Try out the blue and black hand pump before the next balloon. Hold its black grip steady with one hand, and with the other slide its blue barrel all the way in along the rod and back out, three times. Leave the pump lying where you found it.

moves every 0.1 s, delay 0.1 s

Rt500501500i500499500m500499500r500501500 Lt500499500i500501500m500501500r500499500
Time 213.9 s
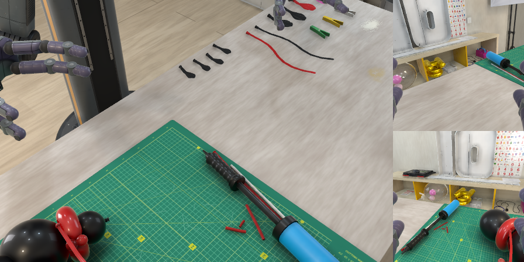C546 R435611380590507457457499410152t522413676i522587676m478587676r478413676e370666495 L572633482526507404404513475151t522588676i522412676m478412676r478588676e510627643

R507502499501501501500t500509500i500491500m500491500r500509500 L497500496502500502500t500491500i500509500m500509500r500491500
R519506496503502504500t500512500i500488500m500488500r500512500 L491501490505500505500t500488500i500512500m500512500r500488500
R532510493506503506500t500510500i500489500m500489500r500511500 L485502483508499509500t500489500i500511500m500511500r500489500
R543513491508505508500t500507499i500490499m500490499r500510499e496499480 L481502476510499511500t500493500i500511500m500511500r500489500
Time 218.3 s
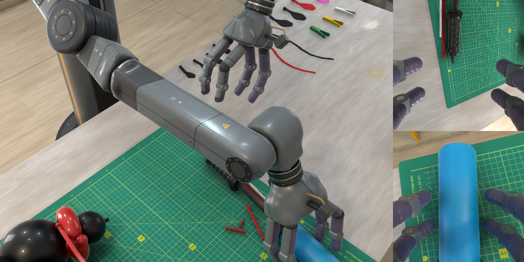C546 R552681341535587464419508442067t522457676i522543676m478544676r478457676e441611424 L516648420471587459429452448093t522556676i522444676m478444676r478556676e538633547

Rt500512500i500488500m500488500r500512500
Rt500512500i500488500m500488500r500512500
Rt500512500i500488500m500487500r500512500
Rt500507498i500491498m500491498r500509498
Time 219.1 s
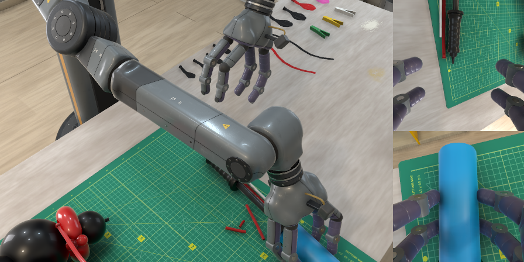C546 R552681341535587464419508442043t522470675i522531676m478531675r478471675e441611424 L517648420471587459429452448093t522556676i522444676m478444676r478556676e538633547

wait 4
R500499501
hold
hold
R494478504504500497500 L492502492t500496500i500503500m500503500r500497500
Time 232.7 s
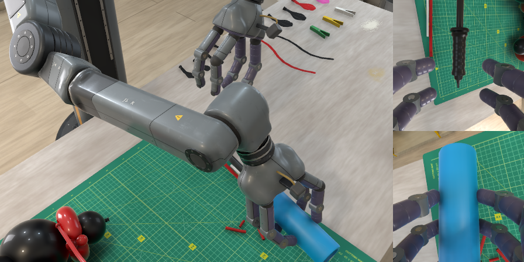C546 R543666348545587479422527444042t522469675i522531675m478530675r478471675e426617418 L511639416472587459430452447059t522539676i522461675m478461676r478539676e536631540

R524525486488500508500 Lt500508500
R517533490488501507500
R508528494492501504500
R502517498 L499499500
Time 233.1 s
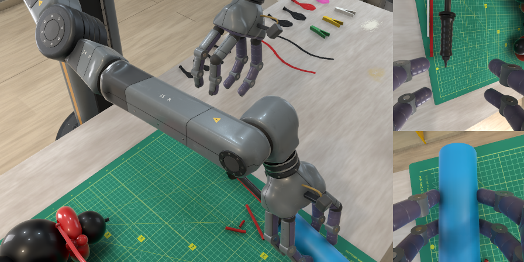C546 R552678342536587465419510441042t522469675i522531675m478530675r478470675e439611422 L511640417472587459430452447075t522547676i522453675m478453676r478547676e536631540

R499508500499500501500
hold
hold
Ri501461483m501463485r501537485
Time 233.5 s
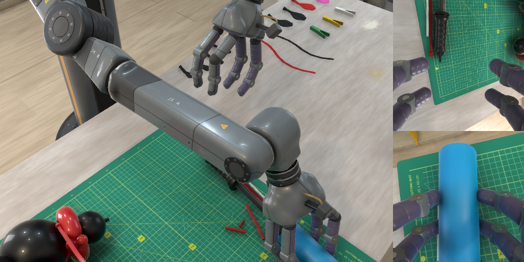C546 R552682341535586463419508441042t522469675i522531675m478530675r478470675e440612423 L511639416472587459430452447075t522548676i522453675m478453676r478547676e536631540

hold
hold
R501499501
R502499501
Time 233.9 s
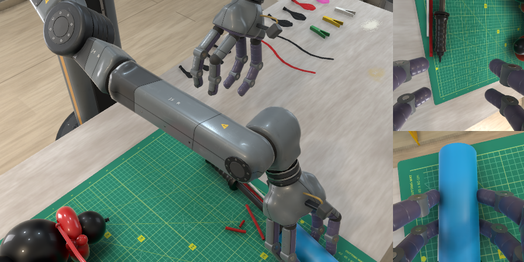C546 R552682341535586463419508441042t522469675i522531675m478530675r478471675e440612423 L511639416472587459430452447075t522548676i522453675m478453676r478547676e536631540

hold
hold
hold
R499500500500500500500t500514496i501479493m501480494r501519494
Rt500499500i500499500m500499500r500501500
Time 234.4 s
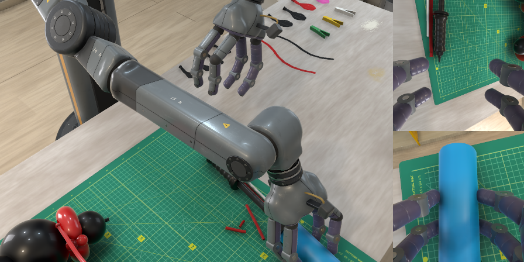C546 R552682341535586463419508441042t522469675i522531675m478530675r478470675e440611423 L511639416472587459430452447075t522548676i522453675m478453676r478547676e536631540

Rt500498500i500501500m500501500r500499500
Rt500498500i500502500m500502500r500498500
Rt500497500i500503500m500503500r500498500
Rt500494500i500507500m500507500r500493500
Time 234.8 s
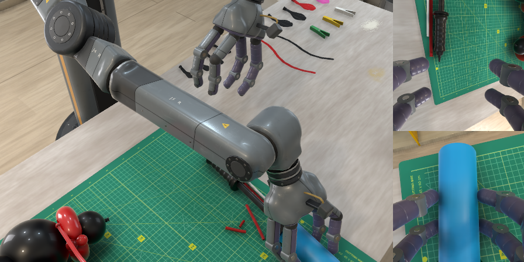C546 R552682341535586463419508441048t522466676i522533675m478533676r478467676e440611423 L511639417472587459430452447075t522548676i522453675m478453676r478547676e536631540

Rt500494500r500493500
hold
hold
hold
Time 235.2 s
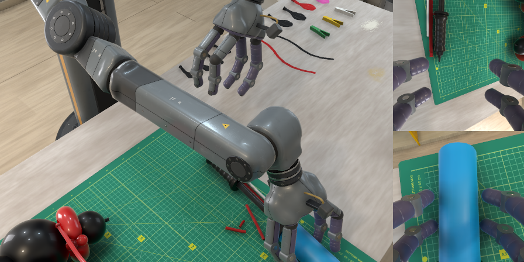C546 R552682341535586463419508441060t522460676i522540675m478539676r478461676e440611423 L511639417472587459430452447075t522548676i522453675m478453676r478547676e536631540

R498494502t500492500i500509500m500509500r500491500
R494483507t500488500i500512500m500513500r500487500
R488473512
R484464515e469511488
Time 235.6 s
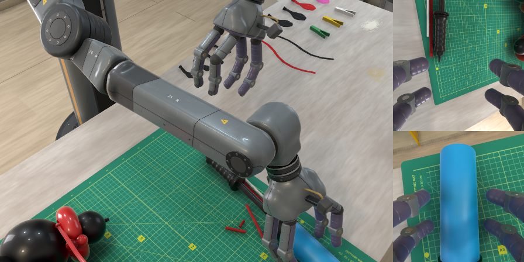C546 R550677343535586463419508441079t522451676i522549676m478549676r478451676e433614420 L511639416471587459430452447075t522548676i522453675m478453676r478547676e536631540

R483460517r500498500e471507489
R483458517e474502490
R484461516
R486466514
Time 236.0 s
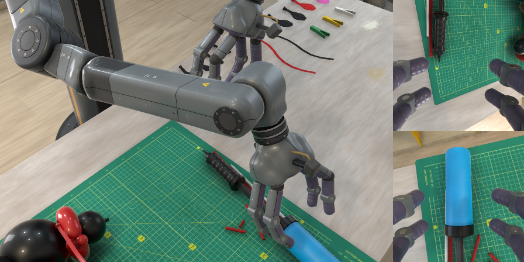C546 R543659351536586463419508441084t522448676i522551675m478552676r478448676e421616416 L511639417471587459430452447075t522548676i522453675m478453676r478547676e536631540

R490476510
R496489504
hold
hold
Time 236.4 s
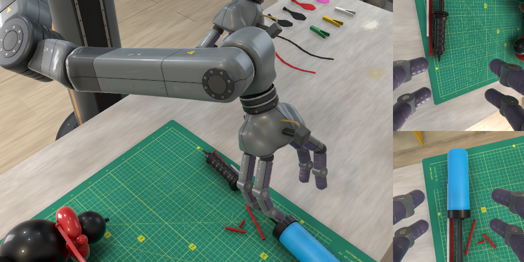C546 R540651354535586463419508441084t522448676i522551675m478552676r478448676e418615414 L511639417472587459430452447075t522548676i522453675m478453676r478547676e536631540

hold
hold
hold
hold
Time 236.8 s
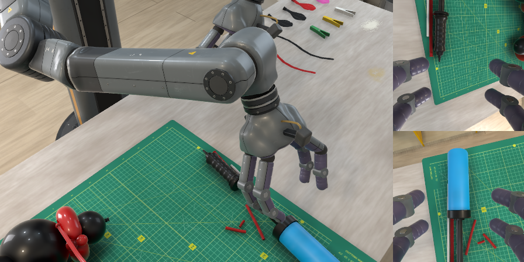C546 R540651354535586463419508441084t522448676i522551675m478552676r478448676e419615414 L511639417472587459430452447075t522548676i522453675m478453676r478547676e536631540

hold
hold
hold
hold
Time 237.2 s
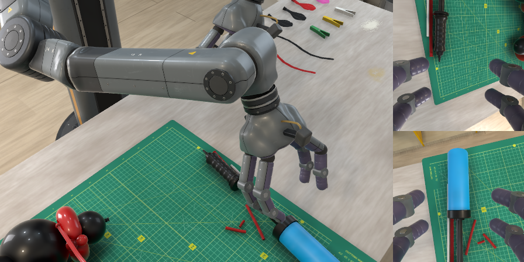C546 R540651354535586463419508441084t522448676i522551675m478552676r478448676e419615414 L511639417472587459430452447075t522548676i522453675m478453676r478547676e536631540

hold
hold
hold
hold
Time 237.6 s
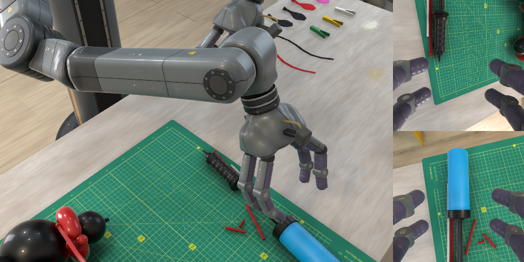C546 R540651354535586463419508441084t522448676i522551675m478552676r478448676e419615414 L511639417472587459430452447075t522548676i522453675m478453676r478547676e536631540

done
